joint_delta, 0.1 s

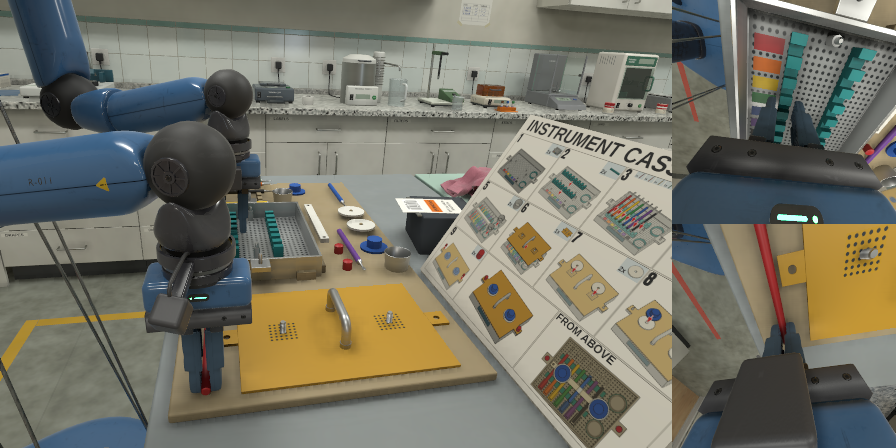R joints 23 -7 109 0 -101 -113, 366 -338 25, 0 0 -100, 100 0 0, 9. L joints -31 3 101 0 -104 -59, 402 24 44, 0 0 -100, 100 0 0, 24. Torso joints 782. Base. Camera 395 -731 355, 23 90 -38, 97 -23 6

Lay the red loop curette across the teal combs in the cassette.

R496500516500484503491 L503502512500486497494 B500500500
